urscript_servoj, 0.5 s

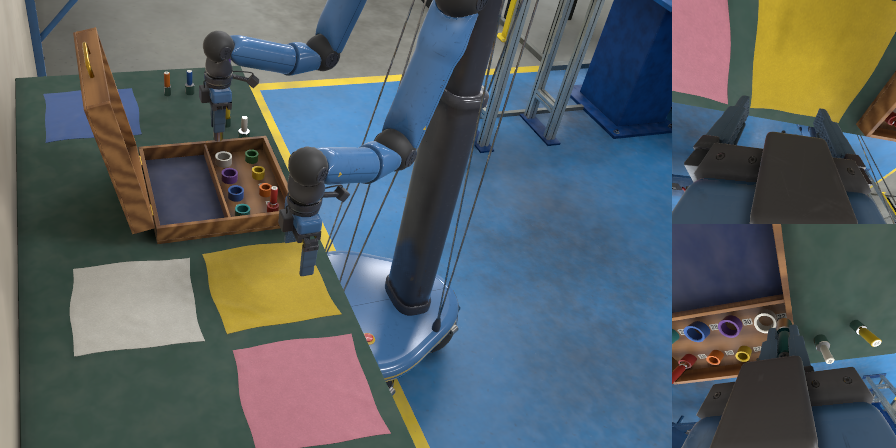R joints -14 16 95 0 -110 14, 512 -107 107, 0 0 -100, 0 -100 0, 17. L joints 30 17 98 0 -115 -30, 467 435 132, 0 0 -100, 0 -100 0, 94. Torso joints 780. Base. Camera 893 1482 1162, -33 -69 -64, -93 34 11
servoj([-0.2493, 0.2758, 1.6520, -0.0050, -1.9282, 0.2505]) # right
rq_move(210) # right
servoj([0.5165, 0.2930, 1.7058, -0.0008, -1.9990, -0.5168]) # left
rq_move(0) # left
set_torso([0.780])
set_base([0.000, 0.000, 0.0000])

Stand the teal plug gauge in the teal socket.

servoj([-0.4749, 0.3853, 1.4894, -0.0003, -1.8735, 0.4774]) # right
rq_move(220) # right
set_base([0.000, 0.000, 0.0001])
